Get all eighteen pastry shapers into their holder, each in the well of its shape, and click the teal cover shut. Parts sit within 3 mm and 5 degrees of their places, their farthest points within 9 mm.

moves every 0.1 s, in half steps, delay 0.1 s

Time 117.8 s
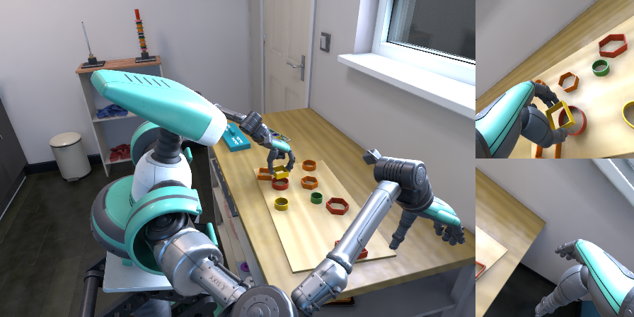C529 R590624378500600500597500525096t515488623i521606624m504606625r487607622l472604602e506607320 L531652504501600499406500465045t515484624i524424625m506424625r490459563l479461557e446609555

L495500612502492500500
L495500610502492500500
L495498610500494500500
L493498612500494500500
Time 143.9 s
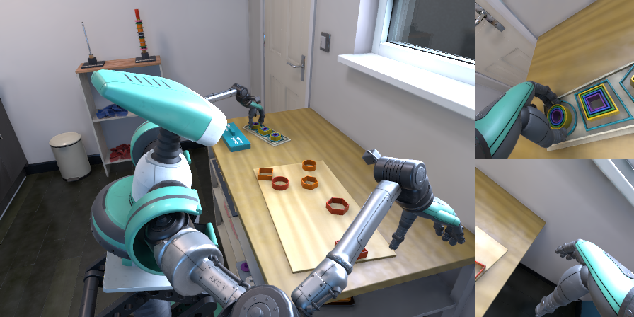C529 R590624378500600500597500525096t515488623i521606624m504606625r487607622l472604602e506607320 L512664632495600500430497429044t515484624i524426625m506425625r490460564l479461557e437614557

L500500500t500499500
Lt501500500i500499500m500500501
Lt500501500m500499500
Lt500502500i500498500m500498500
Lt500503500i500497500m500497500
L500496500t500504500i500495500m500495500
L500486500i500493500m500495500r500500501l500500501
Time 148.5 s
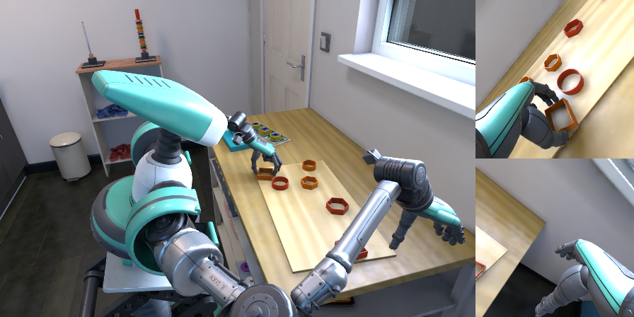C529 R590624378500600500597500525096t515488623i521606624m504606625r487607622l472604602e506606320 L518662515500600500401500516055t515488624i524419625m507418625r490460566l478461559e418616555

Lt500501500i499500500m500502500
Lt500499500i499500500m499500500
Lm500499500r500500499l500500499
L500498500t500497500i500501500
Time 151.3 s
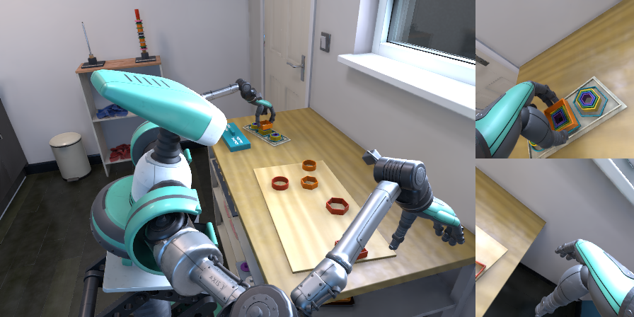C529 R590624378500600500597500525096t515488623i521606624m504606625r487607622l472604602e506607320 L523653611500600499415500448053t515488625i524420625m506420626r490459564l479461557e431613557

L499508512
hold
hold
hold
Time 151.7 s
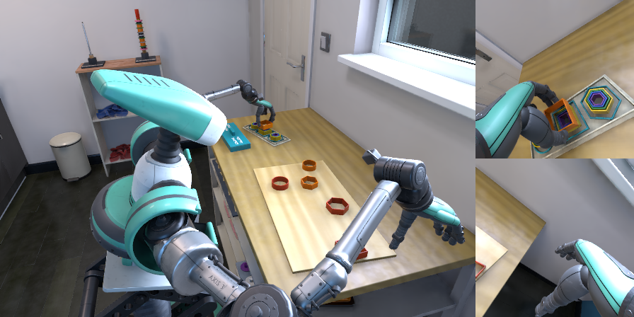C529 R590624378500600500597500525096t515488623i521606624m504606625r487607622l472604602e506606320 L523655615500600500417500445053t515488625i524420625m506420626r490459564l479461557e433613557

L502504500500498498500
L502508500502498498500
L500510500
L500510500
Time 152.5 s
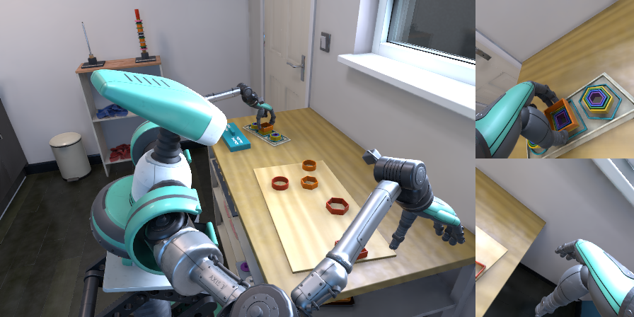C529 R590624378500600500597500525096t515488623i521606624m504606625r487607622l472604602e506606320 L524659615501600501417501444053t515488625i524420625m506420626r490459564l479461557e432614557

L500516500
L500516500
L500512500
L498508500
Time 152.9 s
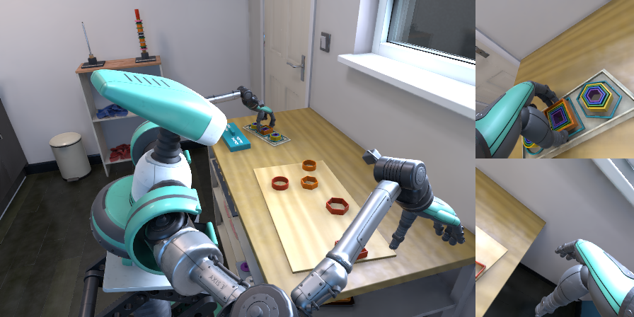C529 R590624378500600500597500525096t515488623i521606624m504606625r487607622l472604602e506606320 L523663615501600501417501444053t515488625i524420625m506420626r490459564l479461557e432614557

L500506500
L500504500
L500502500
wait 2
Lt500499500
L500500500t499500500i500501500m500501500
Lt500501500i500499500m500499500
Lt500502500i500498500m500498500
Lt500503500i500497500m500497500
L500496500t500503500i500496500m500496500
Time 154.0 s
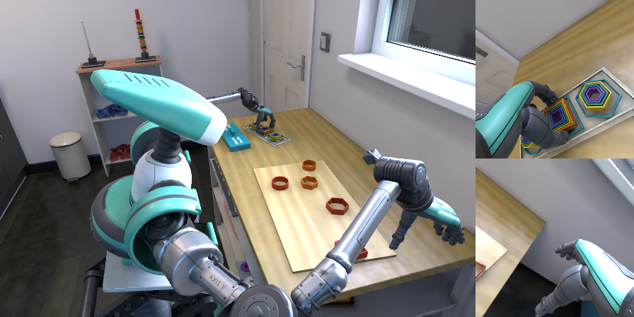C529 R590624378500600500597500525096t515488623i521606624m504606625r487607622l472604602e506606320 L523664615501600501417501444055t515489625i524419625m506419626r490459564l479461557e432615557

L500486500t500503500i500495500m500495500r500500501l500500501
L500474498t500501500i500497500m500497500r500500502l500500502
L501460488t500505500i500494500m500494500
L504452474m500496500
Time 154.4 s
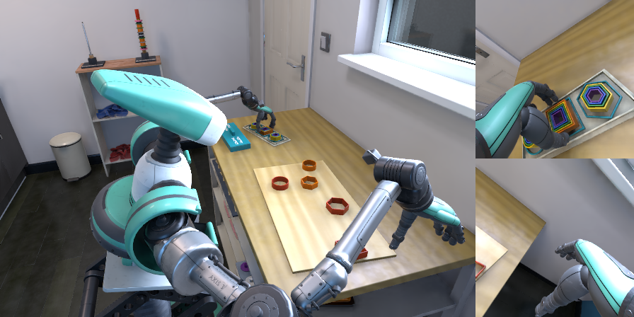C529 R590624378500600500597500525096t515488623i521606624m504606625r487607622l472604602e506606320 L524661615501600501417501444063t515492625i524414625m506414626r490459564l479461558e432614557

L512458447500502500500
L519470421498504500500
L522484403498506500500
L523494395500506500500
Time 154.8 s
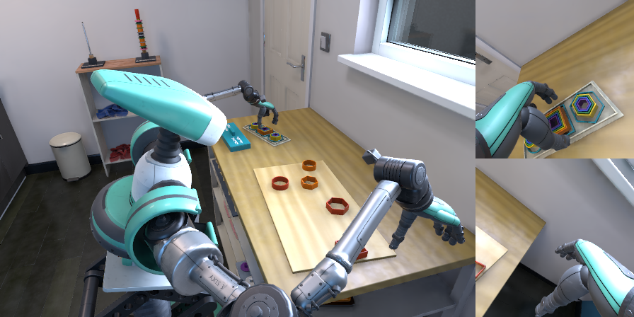C529 R590624378500600500597500525096t515488623i521606624m504606625r487607622l472604602e506606320 L526653605501600501417501445071t515496625i524410625m506410626r490459565l479461559e429613557

L523500393500504502500
L523500393498504502500
L525500391498506500500
L525502391498506500500
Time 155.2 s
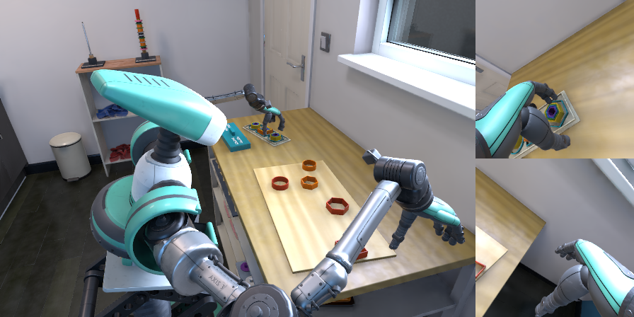C529 R590624378500600500597501525096t515488623i521606624m504606625r487607622l472604602e506606320 L531652583501600501415501447071t515496625i524410625m506410626r490459565l479461559e427614556

L523500393e520494503
L523500393500504502500e528488502
L523498393500506500500
L523500393498506500500
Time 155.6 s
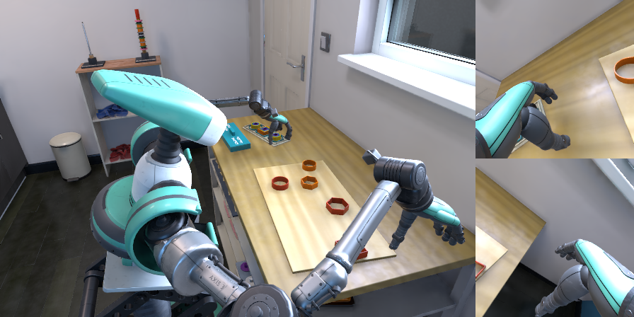C529 R590624378499600500597501525096t515488623i521606624m504606625r487607622l472604602e506607320 L537652560501600501413501450071t515496625i524410625m506410626r490459565l479461559e431613557

L523500395498506500500
L525500393
L525500393500504502500e561482492
L525500393500506502500
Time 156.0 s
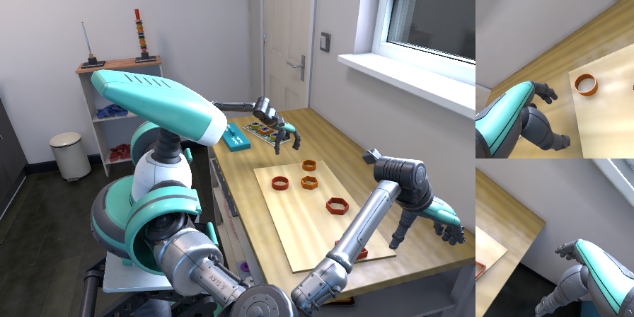C529 R590624378500600500597500525096t515488623i521606624m504606625r487607622l472604602e506607320 L542652538501600500412501453071t515496625i524410625m506410626r490459565l479461559e440611556

L523498395500506500500
L523500395
L523500395500504500500
L525500393500506500500e578486467
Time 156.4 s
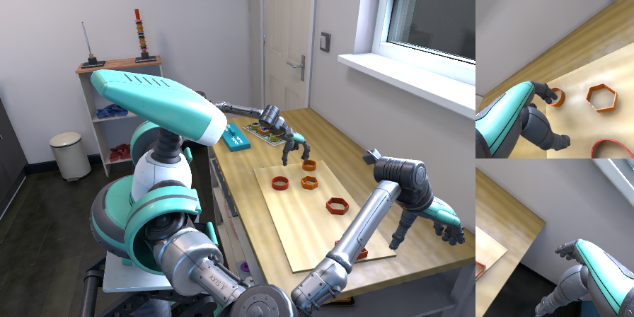C529 R590624378500600500597500525096t515488623i521606624m504606625r487607622l472604602e506606320 L548652515501600500410501456071t515496625i524410625m506410626r490459565l479461559e454608553

L525498393500506500500e579484461
L525498393498504500500e577484455
L525498395498504500500e576488449
L523498395500506500500e574486441
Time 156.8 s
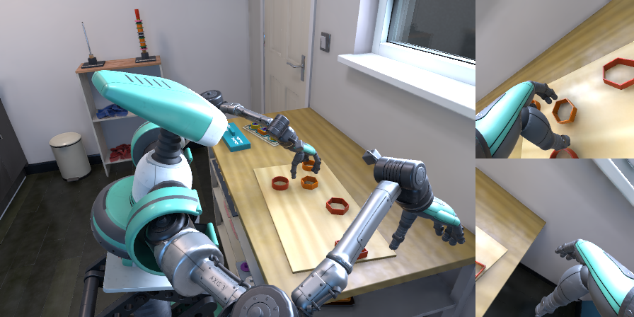C529 R590624378500600500597501525096t515488623i521606624m504606625r487607622l472604602e506607320 L553652492501600500409501459071t515496625i524410625m506410626r490459565l479461559e471605545

L523500395500506500500
L525500393
L525500393500504500500
L525500393500506498500e557494422
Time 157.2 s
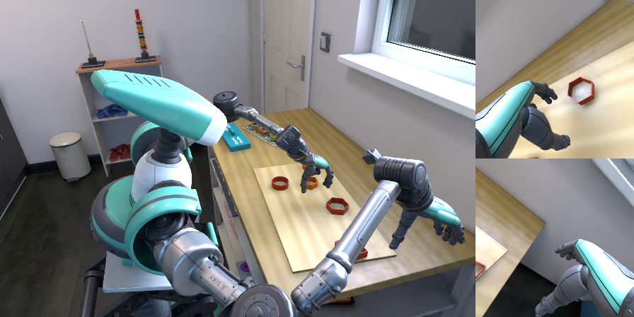C529 R590624378500600500597500525096t515488623i521606624m504606625r487607622l472604602e506606320 L559652470500600500407500463071t515496625i524410625m506410626r490459565l479461559e486603531

L525500395498506498500e549494421
L525498395498504498500e546496415
L523498393500504500500e540500410
L523498393500504500500e534502406
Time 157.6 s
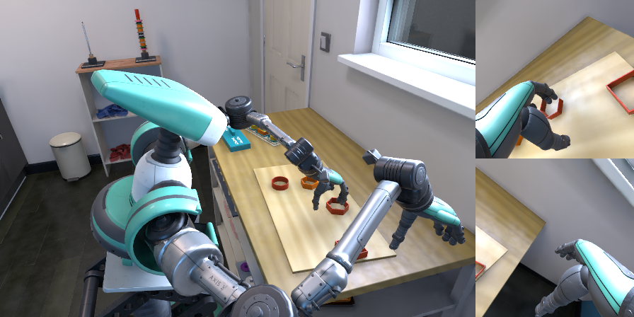C529 R590624378500600500597500525096t515488623i521606624m504606625r487607622l472604602e506607320 L564652447501600499406500466071t515496625i524410625m506410626r490459565l479461559e498603513

L523500397498504498500e526502408
L522502405498504498500
L519504419500504498500
L516508435500504498500
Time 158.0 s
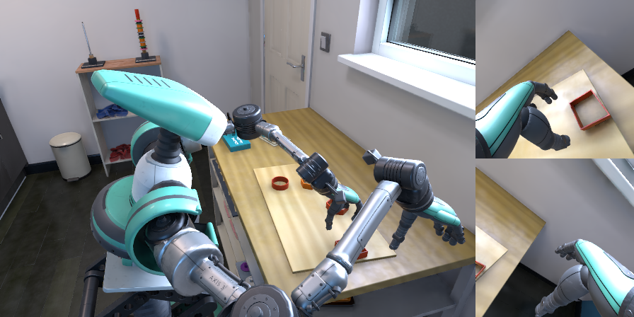C529 R590624378500600500597500525096t515488623i521606624m504606625r487607622l472604602e506606320 L569652426500600499405500469071t515496625i524410625m506410626r490459565l479461559e504603493

L511512455
L506512472
L503508488
hold
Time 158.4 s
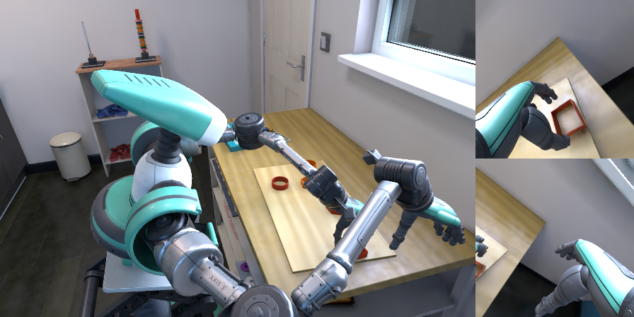C529 R590624378499600500597501525096t515488623i521606624m504606625r487607622l472604602e506606320 L572655415501600500404500470071t515496625i524410625m506410626r490459565l479461559e505606482

hold
hold
hold
L500510502500502500500
L498522502
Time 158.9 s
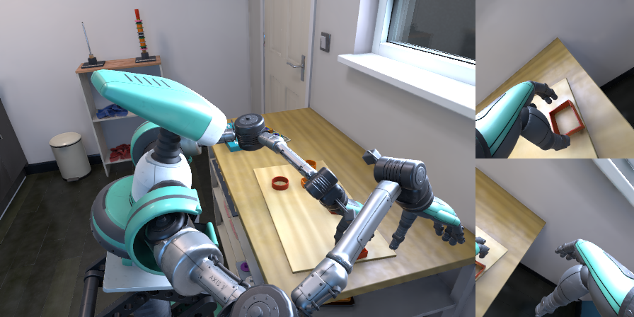C529 R590624378500600500597500525096t515488623i521606624m504606625r487607622l472604602e506606320 L572655415501600499404501470071t515496625i524410625m506410626r490459565l479461559e505606482

L498528502e504526504
L498526500t500498500i500504500m500503500e502526504
L500520500t500496500i500506500m500505500e502522500
L500512500i500506500m500505500e500510500
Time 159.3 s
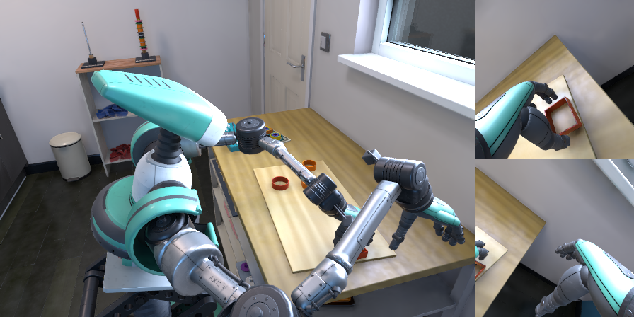C529 R590624378499600500597501525096t515488623i521606624m504606625r487607622l472604602e506607320 L572661415501600500404501471070t515496625i524411625m506411626r490459565l479461559e505610483

Lt500496500i500506500m500505500
Lt500496500i500506500m500505500
Li500505500m500505500
Lt501500500i500501500m500501500
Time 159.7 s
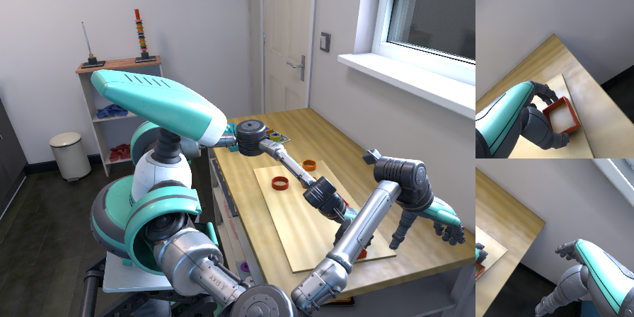C529 R590624378500600500597500525096t515488623i521606624m504606625r487607622l472604602e506606320 L572662415501600500404501471060t515492625i524418625m506417626r490459565l479461559e505611483

Lt501498500
Lr500500499l500500499
L500498500t500497500r500500498
L500486500l500500498
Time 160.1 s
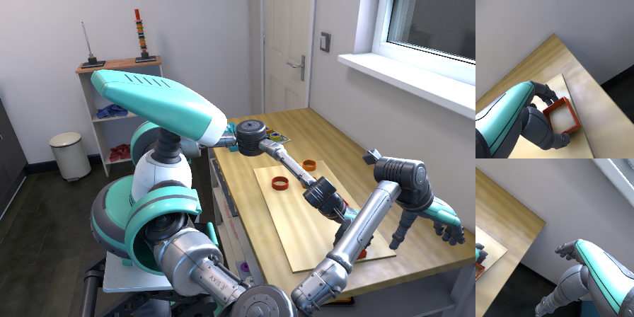C529 R590624378500600500597500525096t515488623i521606624m504606625r487607622l472604602e506606320 L572662415501600500404501471061t515493624i524418625m506418626r490459565l479461559e505611483

L498472502
L495458514
L494452530500498500500
L488460559
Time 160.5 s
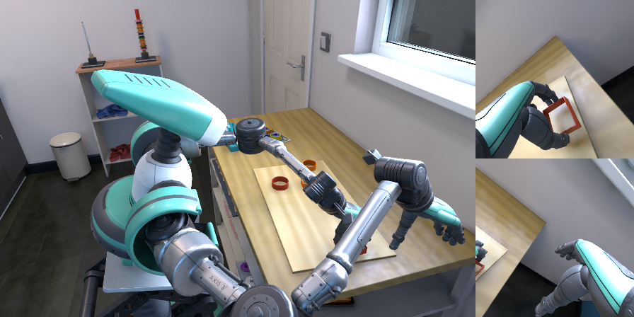C529 R590624378500600500597500525096t515488623i521606624m504606625r487607622l472604602e506606320 L571657416501600499404501471060t515493624i524418625m506417626r490459564l479461557e505609484

L480476587500496502500e488484585
L475490605500496502500e481488599
L473496610500496500500e473496604
L472500612500496500500e465502604
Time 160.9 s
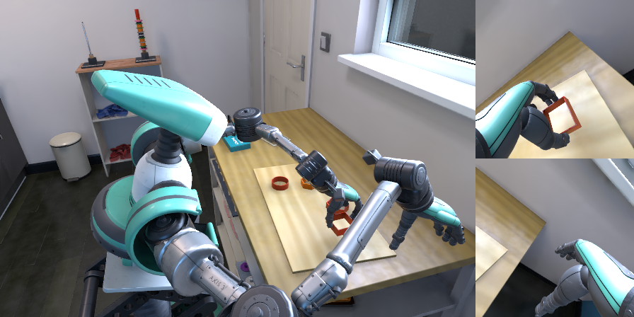C529 R590624378499600500597501525096t515488623i521606624m504606625r487607622l472604602e506607320 L568652432501600499405501469060t515493624i524418625m506417626r490459564l479461557e503606500

L472500614500494502500e457502597
L472500614500494502500e450502593
L472500612e444504588
L472502612502496502500e438506584
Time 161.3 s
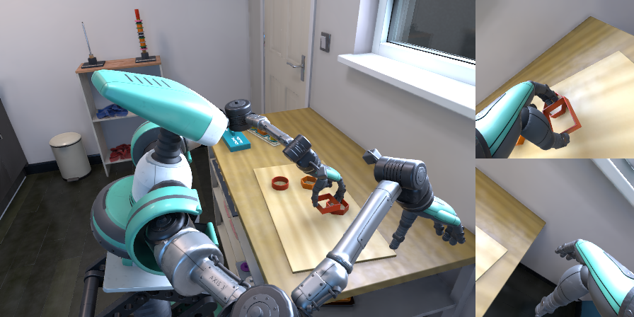C529 R590624378500600500597500525096t515488623i521606624m504606625r487607622l472604602e506606320 L562651456501600499406501465060t515493624i524418625m506417626r490459564l479461557e494606521

L472500612502494502500e433506578
L472498612e429506569
L472498612500496500500e424506565
L474500613500494500500e420506559
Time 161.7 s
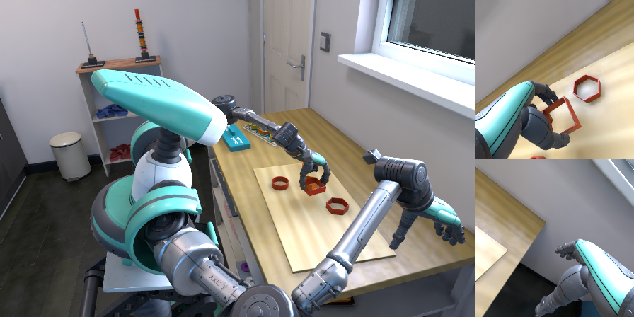C529 R590624378500600500597500525096t515488623i521606624m504606625r487607622l472604602e506606320 L556652480501600499407500463060t515493624i524418625m506417626r490459564l479461557e480608538

L475500611
L475500611500496502500t499498500
L472500612500494502500
L474498613500494500500
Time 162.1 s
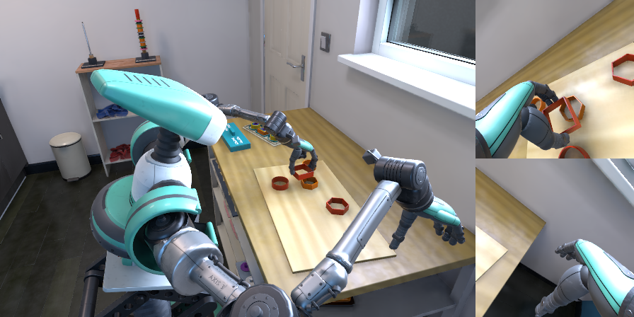C529 R590624378500600500597500525096t515488623i521606624m504606625r487607622l472604602e506606320 L550652504501600499409500460060t515493624i524418625m506417626r490459564l479461557e463610550

L475498611502496500500
L475498611502496500500
L475498611500494500500
L474500613500494500500
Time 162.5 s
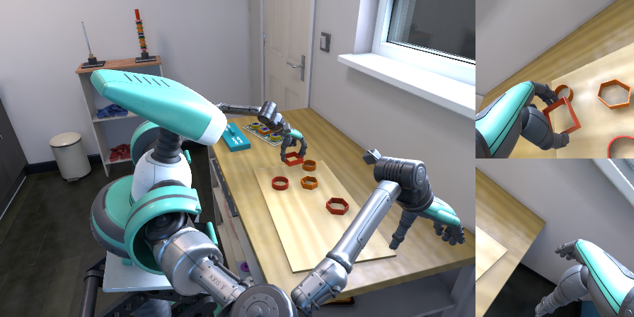C529 R590624378499600500597500525096t515488623i521606624m504606625r487607622l472604602e506606320 L545652527500600500410500456060t514493624i524418625m506417626r490459564l479461557e447612555

L474500613
L474498613500496500500
L474498613500494500500
L474500613502494498500
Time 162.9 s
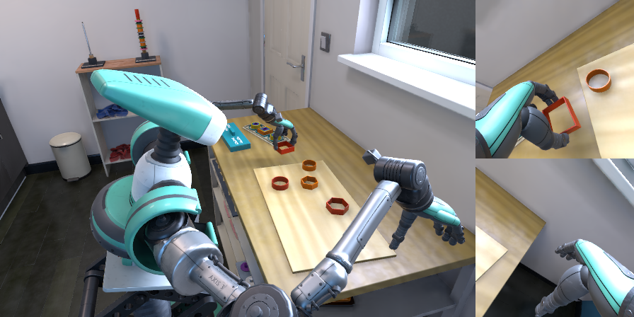C529 R590624378500600500597500525096t515488623i521606624m504606625r487607622l472604602e506606320 L539652551500600499412500453060t514493624i524418625m506417626r490459564l479461557e434614557

L475498611502494498500
L475498611
L474498613500496500500
L474500613500494500500
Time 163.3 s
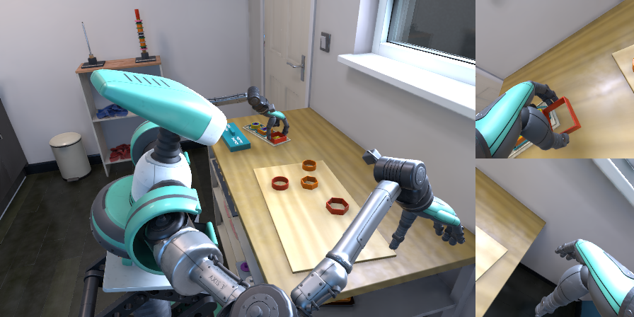C529 R590624378500600500597500525096t515488623i521606624m504606625r487607622l472604602e506606320 L533652575500600500413500450060t514493624i524418625m506417626r490459564l479461557e428614557

L474500613
L475500609502496500500
L477500601502496498500e516494503
L480504585502496500500e518492501
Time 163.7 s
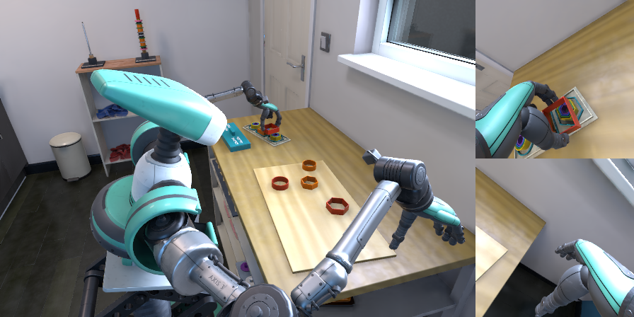C529 R590624378500600500597500525096t515488623i521606624m504606625r487607622l472604602e506606320 L528652599500600500415500447060t514493624i524418625m506417626r490459564l479461557e429615557

L485508569502496500500
L489514547
L494514530500498498500
L495508514
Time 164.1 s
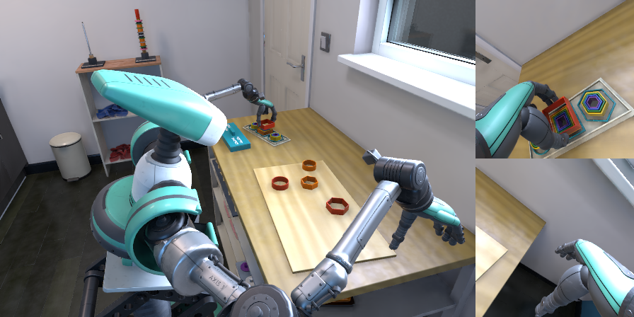C529 R590624378500600500597500525096t515488623i521606624m504606625r487607622l472604602e506606320 L524654614500600500416500446060t514493624i524418625m506417626r490459564l479461557e433614557

hold
Lt501498500
hold
L500500500
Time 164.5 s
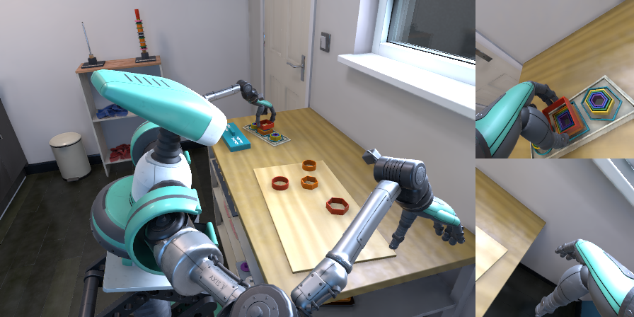C529 R590624378500600500597500525096t515488623i521606624m504606625r487607622l472604602e506606320 L524655615501600500416501445060t514493624i524418625m506417626r490459564l479461557e433614557

L500504500502496500500
L500510498
L500512498502496500500
L500510500
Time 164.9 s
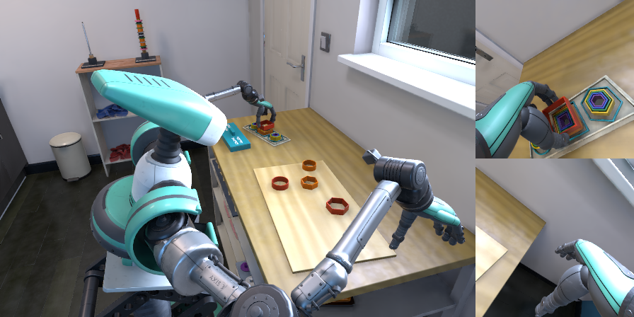C529 R590624378500600500597500525096t515488623i521606624m504606625r487607622l472604602e506606320 L524656615501600501417501444060t515493624i524418625m506417626r490459564l479461557e433614557

L500510500
L498512500
L498514500
L498516500
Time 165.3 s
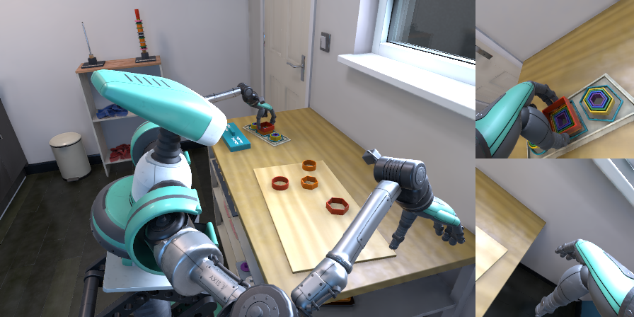C529 R590624378500600500597500525096t515488623i521606624m504606625r487607622l472604602e506606320 L524659615501600501418501443060t515493624i524418625m506417626r490459564l479461557e433615557

L500516498
L500516498
L500512500
L498510500
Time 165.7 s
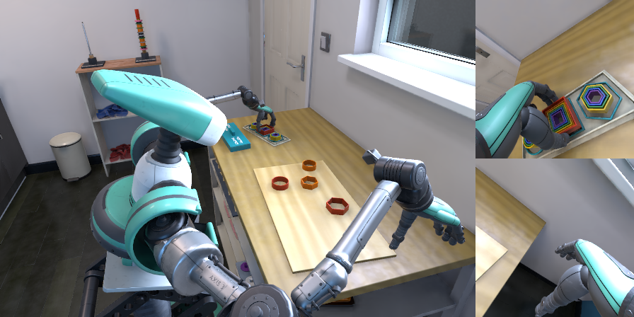C529 R590624378500600500597500525096t515488623i521606624m504606625r487607622l472604602e506606320 L524662615500600501418501443060t515493624i524418625m506417626r490459564l479461557e432615557

L500508500
L500506500
hold
hold
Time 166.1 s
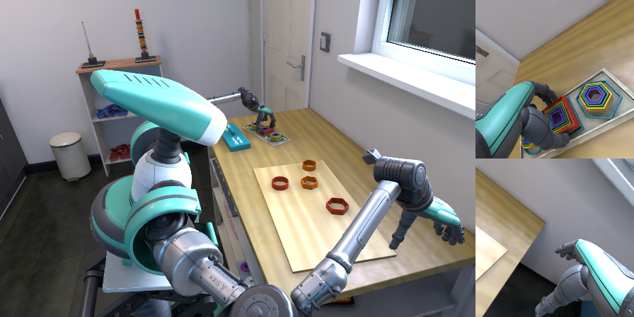C529 R590624378500600500597500525096t515488623i521606624m504606625r487607622l472604602e506606320 L524663615501600501418501443060t515493624i524418625m506417626r490459564l479461557e432616557

Lt500499500
Lt500499500i500499500m500500501
Lt500501500m500499500
Lt500502500i500498500m500498500
L500500500t500503500i500497500m500497499
L500496500t500503500i500497500m500497500
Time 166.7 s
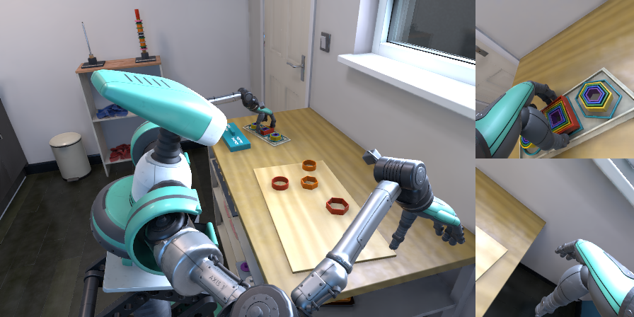C529 R590624378500600500597501525096t515488623i521606624m504606625r487607622l472604602e506606320 L524664615500600501418501443063t514494624i524416625m506416626r490459564l479461557e432616557

L500486500t500503500i500494500m500494500r500500501l500500501
L500476498t501501500r500500502l500500502
L503462488i500497500m500497500
L506452476500504500500t501496500i500503500m500503499r500500502
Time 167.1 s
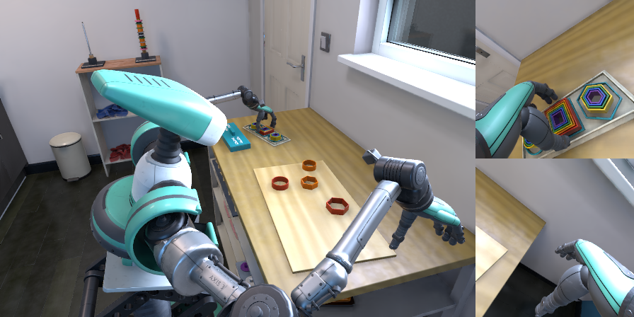C529 R590624378500600500597500525096t515488623i521606624m504606625r487607622l472604602e506606320 L524661615501600501418501443072t515497624i524410625m506410626r490459565l478461559e432615557

L513458449500508500500t500497500i500502500m500501499r499500500
L521470423498510500500t500497500i500502500m500501500r500500499l501500499
L526486406498510500500i500501500m500501500r500501500l501500500
L527494400500512500500t500498500i500502500r500500499
